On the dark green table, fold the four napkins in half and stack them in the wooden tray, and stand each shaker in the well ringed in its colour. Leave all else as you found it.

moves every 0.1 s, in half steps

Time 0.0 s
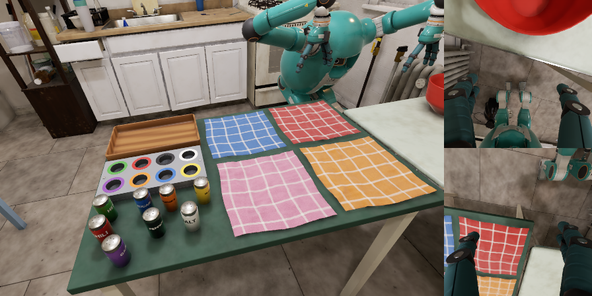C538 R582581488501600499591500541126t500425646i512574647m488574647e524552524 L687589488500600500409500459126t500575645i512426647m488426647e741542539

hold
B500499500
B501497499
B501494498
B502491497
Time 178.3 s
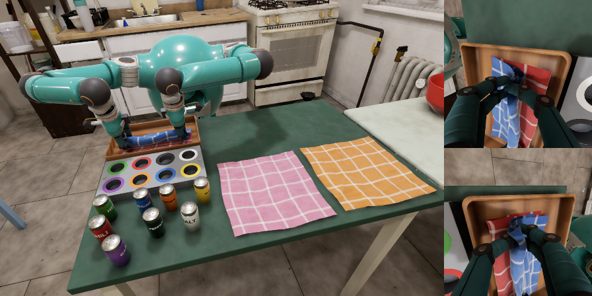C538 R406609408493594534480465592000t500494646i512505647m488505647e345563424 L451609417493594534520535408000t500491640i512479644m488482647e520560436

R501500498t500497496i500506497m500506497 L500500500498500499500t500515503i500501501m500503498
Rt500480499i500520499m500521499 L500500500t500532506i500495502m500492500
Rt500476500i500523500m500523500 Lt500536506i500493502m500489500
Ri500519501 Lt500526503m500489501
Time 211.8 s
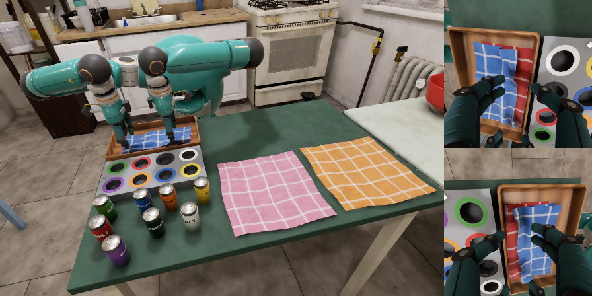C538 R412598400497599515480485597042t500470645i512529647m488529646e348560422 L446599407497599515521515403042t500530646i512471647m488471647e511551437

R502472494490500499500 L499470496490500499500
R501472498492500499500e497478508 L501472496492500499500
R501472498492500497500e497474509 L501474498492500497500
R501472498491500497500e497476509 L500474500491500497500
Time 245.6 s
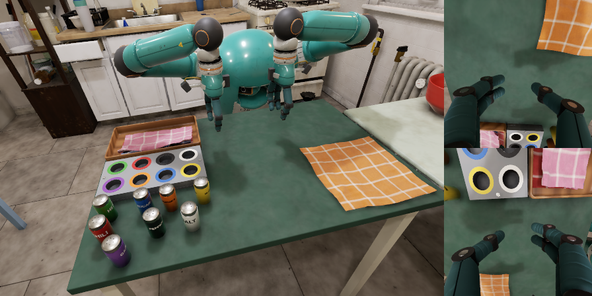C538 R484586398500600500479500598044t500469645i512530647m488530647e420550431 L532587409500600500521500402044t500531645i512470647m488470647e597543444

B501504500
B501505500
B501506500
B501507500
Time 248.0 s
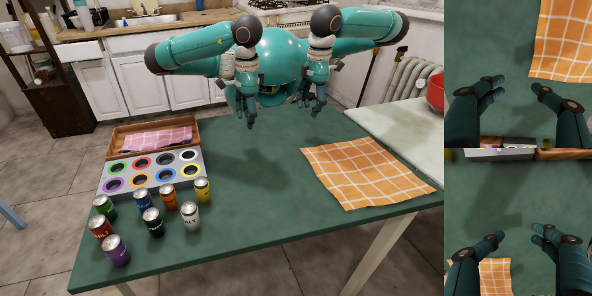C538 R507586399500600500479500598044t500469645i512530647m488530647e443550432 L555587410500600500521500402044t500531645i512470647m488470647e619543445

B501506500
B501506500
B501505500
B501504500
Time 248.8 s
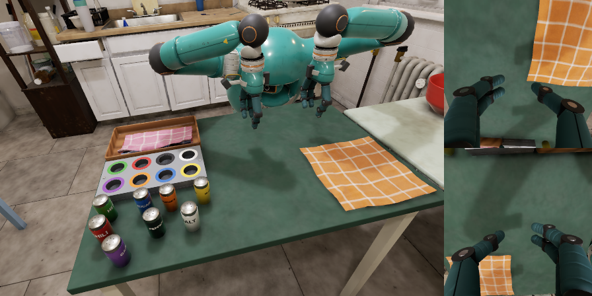C538 R510586399500600500479500598044t500469645i512530647m488530647e447550432 L558587410500600500521500402044t500531645i512470647m488470647e623543445

hold
R500500500
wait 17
R508500496t500494500i500506500m500506500 L508500494t500507500i500494500m500493500
R518500491t500485500i500515500m500515500 L518500491t500515500i500485500m500485500
R523502487t500479500i500521500m500521500 L523502487t500521500i500479500m500479500
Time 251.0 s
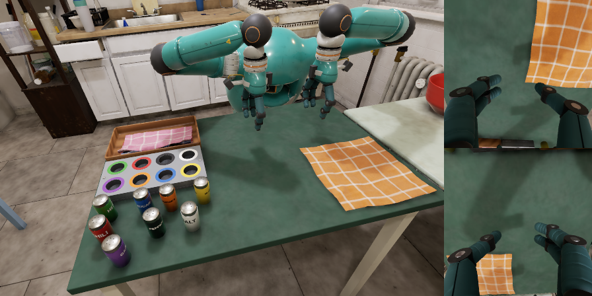C538 R513586398500600500479500598062t500460646i512539647m488539647e448550431 L561587409500600500521500402063t500541646i512461647m488461647e624543445

R525502483 L527502483
R529502482 L531502483
R533502482 L533504482
R536504480 L537504478
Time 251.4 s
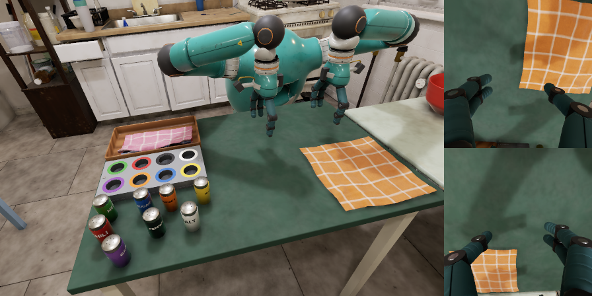C538 R518587395500600501479499598086t500448646i512551647m488551647e454550427 L566587405500600500521500402087t500553646i512449647m488449647e628545446

R539506479 L539504477
R539508477 L541508478
R542508476 L542510476
R544510476 L542510474
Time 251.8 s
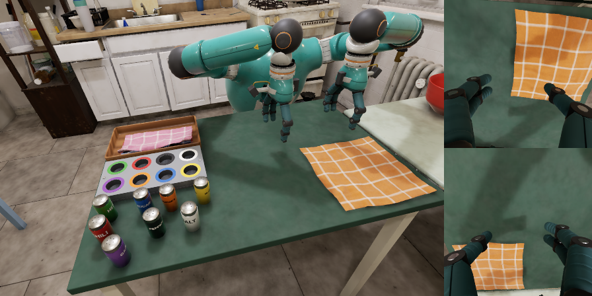C538 R527588390500600501479499598087t500447646i512551647m488551647e463551422 L575589400500600500521500402087t500553646i512448647m488448647e632546446

R544512476e543498485 L544510475
R544512476e545498485 L546512475
R544510476e545504485 L546512475
R544514475e544506487 L544512475
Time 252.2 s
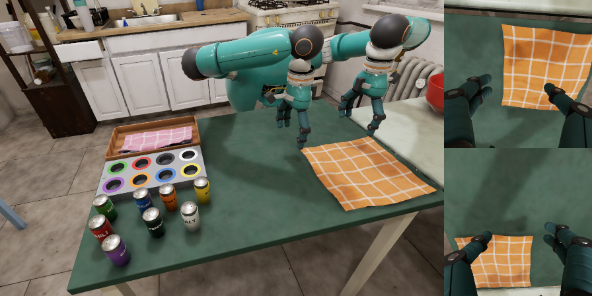C538 R537591384500600501479499598087t500447646i512551647m488551647e473551419 L585591394500600500521500402087t500553646i512448647m488448647e636549447

R542516474e546504488 L544514476500498500500
R542516476 L541518478
R541520478 L541520478
R537524478 L539524477
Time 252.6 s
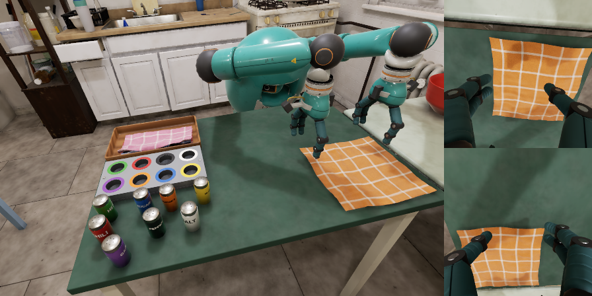C538 R546595379500600501479499598087t500447646i512551647m488551647e484553416 L594595389500600500521500402087t500553646i512448647m488448647e639551448

R536524480 L537524478
R534526480 L534526480
R532526481 L531526483
R528524484 L530526485
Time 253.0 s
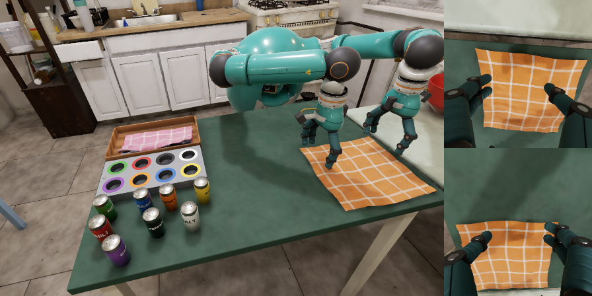C538 R555601374500600501479499598087t500447646i512551647m488551647e493556415 L603601384500600500521500402088t500553646i512448647m488448647e641555447

R525524487 L528524486
R523522487 L523522487
R521520488 L521520488
R518518491 L518518491
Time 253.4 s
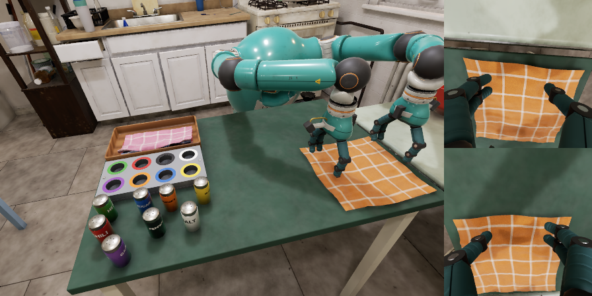C538 R560606371500600501479499598087t500447646i512551647m488551647e499559414 L608606381500600500521500402088t500553646i512448647m488448647e642558447

R515514492 L515516492
R508508496
L501502498
hold
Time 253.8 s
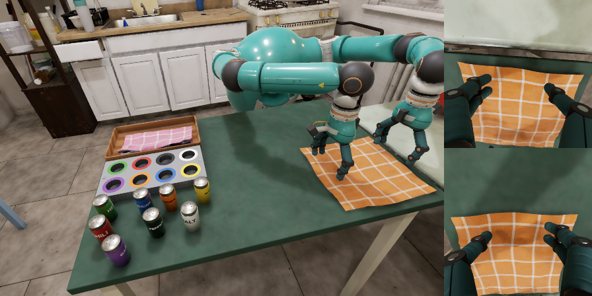C538 R561607371500600501479499598087t500447646i512552647m488551647e501560414 L610608381500600500521500402088t500553646i512448647m488448647e643559447

hold
R500502500 L500502500
R500506500 L500506500
R498510499 L500510500
R498512499 L497512501
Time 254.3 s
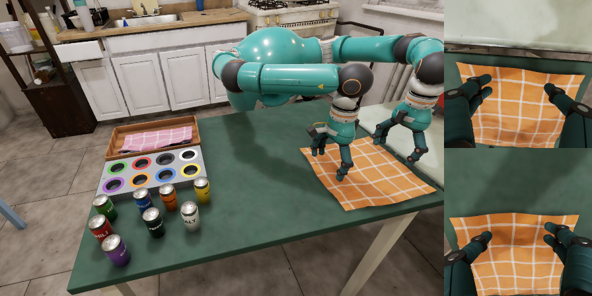C538 R561608371500600500479500598087t500447646i512551647m488551647e501560414 L610609381500600500521500402088t500553646i512448647m488448647e643559447

R498512499 L497512501
R497512501 L500514500
R497514501 L500514500
R497514501 L498514499
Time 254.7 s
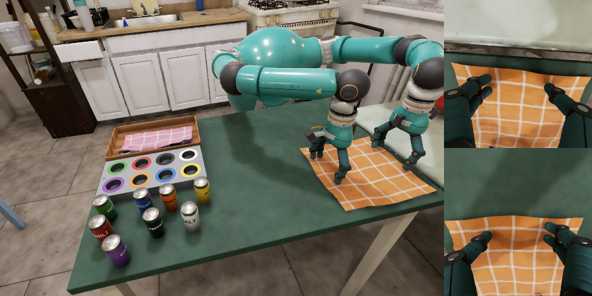C538 R561611371500600500479500598087t500447646i512552647m488551647e500562414 L609612381500600500521500402088t500553646i512448647m488448647e643561447

R497512501e494500500 L498514499
R497512501e496500499 L497512501
R498508499e498500499 L499508502
R498508499 L500508500
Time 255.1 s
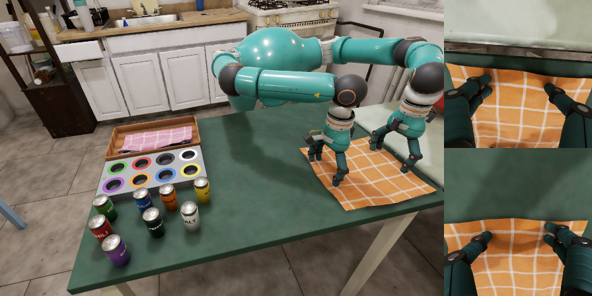C538 R560614371500600501479499598087t500447646i512552647m488551647e499562414 L609614381500600500521500402088t500553646i512448647m488448647e644562447

hold
hold
hold
Rt500507500i500496500m500496500 Lt500492500i500504500m500505500
hold
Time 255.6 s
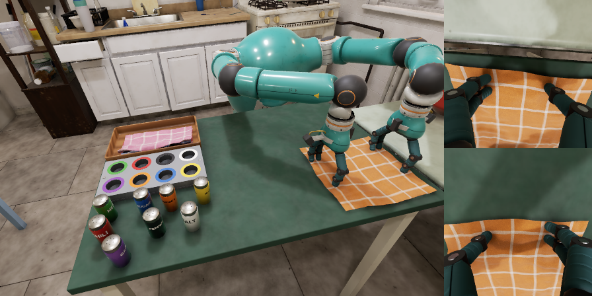C538 R560614371500600501479499598087t500447646i512552647m488551647e499562414 L609615381500600500521501402087t500553646i512448647m488448647e644562447

Ri500496500 Lt500494500i500504500m500505500
Rt500503500i500495500m500496500 Lt500499500i500505500m500505500
Rm500496500 Li500505500m500505500
Rt500497500i500495500m500496500 Lt500504500i500505500m500505500
Ri500495500m500495500 Li500505500m500505500
Ri500495500 Li500505500m500505500
Ri500495500m500495500 Li500505500m500505500
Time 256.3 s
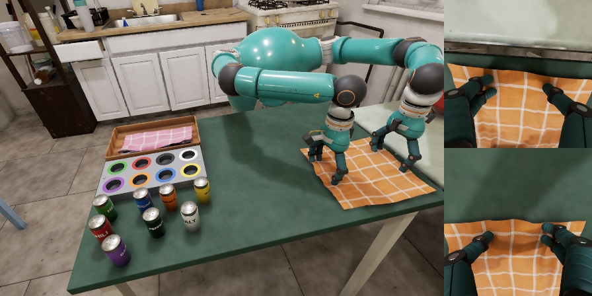C538 R560614371500600501479499598079t500450645i512546647m488546647e499562414 L609615381500600500521501402079t500550646i512453646m488456646e644562447

Ri500495500m500495500 Li500505500m500505500
Ri500495500m500495500 Li500505500m500505500
Ri500495500m500495500 Li500505500m500505500
Ri500495500m500495500 Li500505500m500505500
Ri500495500m500495500 Li500505500m500505500
Ri500499500m500495500 Li500505500m500505500
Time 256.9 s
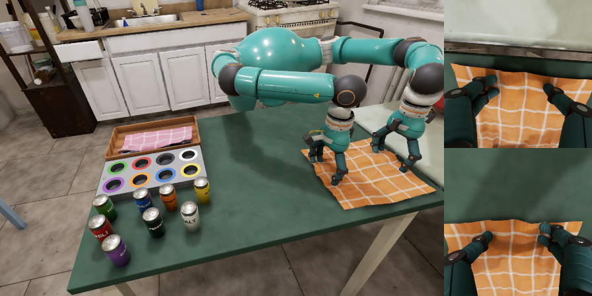C538 R560614371500600501479499598075t500449645i512542647m488541647e499562414 L609615381500600500521501402074t500551646i512458646m488461647e644562447

Ri500501500m500495500 Li500505500m500501500
Rm500495500 Li500505500m500499500
Li500505500
Rm500495500 Li500505500
hold
Rm500495500 Li500505500
hold
Rt500503500i500499500m500499500 Li500505500
Rt500516499i500490499m500490498 Lt500492500i500504500m500504500
Rt500529496i500480497m500480496 Lt500478498i500514498m500514498
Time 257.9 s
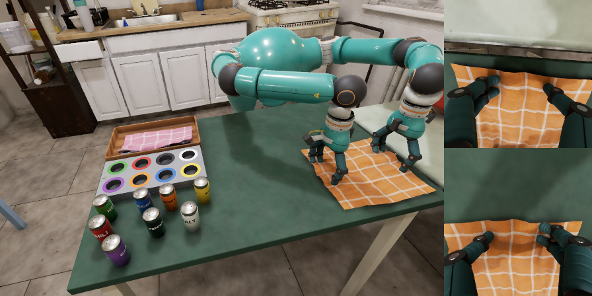C538 R560614371500600501479499598072t500451645i512542646m488539647e499562414 L609615381500600501522501402072t500551646i512463647m488461647e644562447

Rt500536492i500473495m500473494 Lt500466494i500523495m500524495
Rt500532490i500474493m500474493 Lt500466491i500528493m500527493
Rt500523492i500478494m500478494 Lt500472490i500525493m500525493
Rt500515495i500483496m500483496 Lt500481493i500520495m500520495
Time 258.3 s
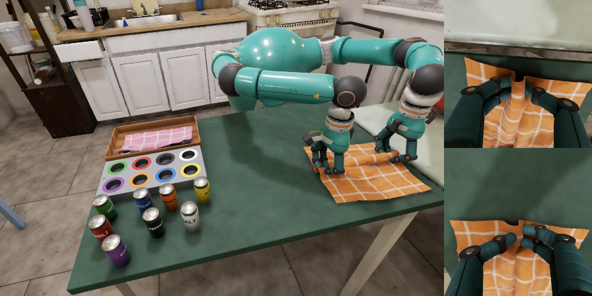C538 R560614371500600500479500598000t500492636i512510640m488507639e499562413 L609615381500600500521500402004t500511638i512490640m488490640e644562447

Rt500490509i500507507m500508507 Lt500488497i500515497m500514497
Rt500488510i500509508m500509508 Lt500491498i500513497m500511498
Rt500491508i500505506m500506506 Lt500488496i500515495m500513496
Rt500500503i500499502m500499502 Lt500486494i500516493m500514495
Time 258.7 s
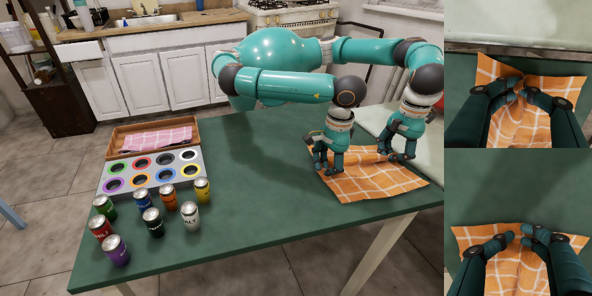C538 R560614371500600500479500598008t500486644i512512646m488510646e499562414 L609615381500600500521500402000t500508639i512496643m488497642e644562447

Rt500503501i500496501m500496501 Lt500485493i500517493m500515494
Rt500505500i500495500m500495500 Lt500484492i500518492m500515493
Rt500505500i500494500m500494500 Lt500483491m500515492
Rt500505500i500494499m500494499 Lt500482491i500519491m500516492
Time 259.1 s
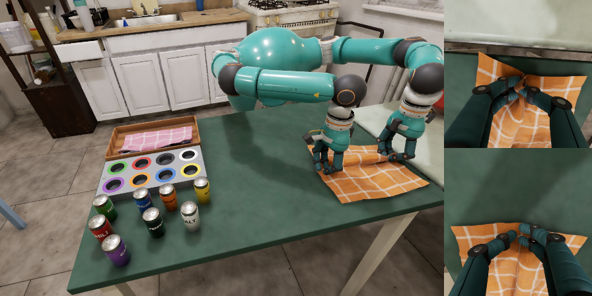C538 R560614371500600500479500598000t500490645i512509647m488506647e499562414 L609615381500600500521500402000t500508640i512496644m488498643e644562447

Rt500505500i500498499m500494499 Li500519490
Rt500505500m500496500
Rt500506500 Lt500481489i500520489m500517491
Rt500505498i500496499m500496498
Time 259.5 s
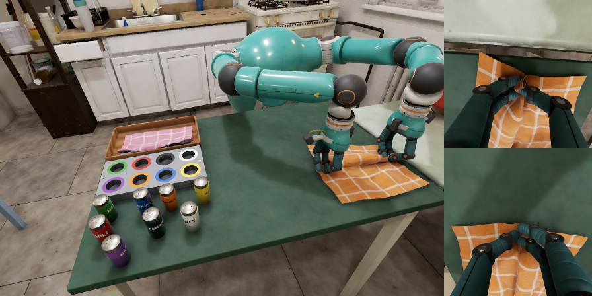C538 R560614371500600500479500598000t500495646i512507646m488502647e499562414 L609615381500600500521500402000t500508641i512496645m488498644e644562447

R500502500t500517491i500486495m500486493 Lt500485493i500515492m500512494
R502498501t500523485i500480491m500480489 L500502500t500498500i500500498m500498499
R504492501t500511492i500494496m500492495 Lt500509504i500488502m500487503
R504490501t500480502i500521503m500522502 L499502502t500508505i500489502
